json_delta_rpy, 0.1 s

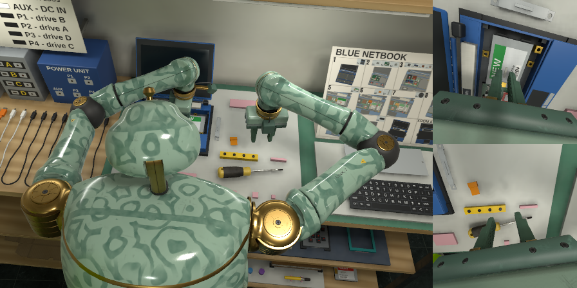R 456 -227 954, 3 1 -100, 16 -99 0, 38. L 562 17 884, 1 1 -100, -100 0 -1, 12. Base. Camera -246 -124 1842, 60 3 -80, 8 -100 3

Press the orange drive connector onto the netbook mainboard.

{"right": {"position": {"x": 14.3, "y": 16.5, "z": -7.3}, "rotation": {"roll": -0.3, "pitch": 0.4, "yaw": -0.2}}, "left": {"position": {"x": -2.9, "y": 5.5, "z": 9.3}, "rotation": {"roll": 0.0, "pitch": 0.0, "yaw": 1.8}}}
